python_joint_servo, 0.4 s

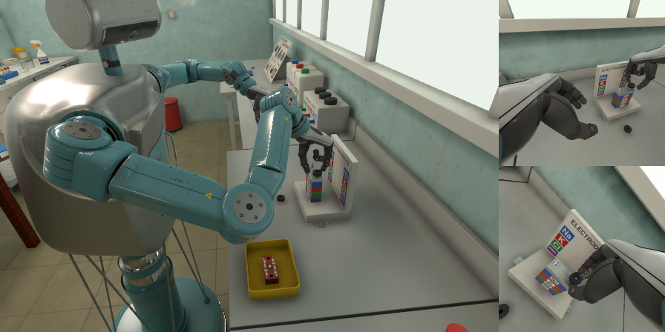R joints 73 15 -57 101 33 -99 55, 558 -40 144, 0 0 -100, 99 10 0, 16, tips 15 25 124, 15 70 125, 7 44 64. L joints 70 76 -60 131 72 -45 72, 466 185 193, 0 -65 -76, -100 0 0, 43, tips 15 -17 125, 21 -75 125, 4 -76 126. Torso joints 263. Base. Camera 351 -695 561, 4 86 -51, 100 -8 -6
right.servo_j([1.271, 0.269, -0.999, 1.756, 0.568, -1.722, 0.964])
right.gripper.move(0.016)
right.move_thumb(0.015, 0.025, 0.124)
right.move_index(0.015, 0.070, 0.125)
right.move_middle(0.007, 0.044, 0.064)
left.servo_j([1.229, 1.319, -1.044, 2.281, 1.260, -0.788, 1.260])
left.gripper.move(0.043)
left.move_thumb(0.015, -0.017, 0.125)
left.move_index(0.021, -0.075, 0.125)
left.move_middle(0.004, -0.076, 0.126)
torso.move(0.263)
base.move(0.000, 0.000, 0.000)

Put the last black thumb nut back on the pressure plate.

right.servo_j([1.206, 0.247, -1.047, 1.943, 0.530, -1.826, 1.056])
right.gripper.move(0.020)
right.move_thumb(0.015, 0.022, 0.124)
right.move_index(0.015, 0.071, 0.125)
right.move_middle(0.006, 0.043, 0.074)
left.gripper.move(0.044)
left.move_middle(0.005, -0.076, 0.125)
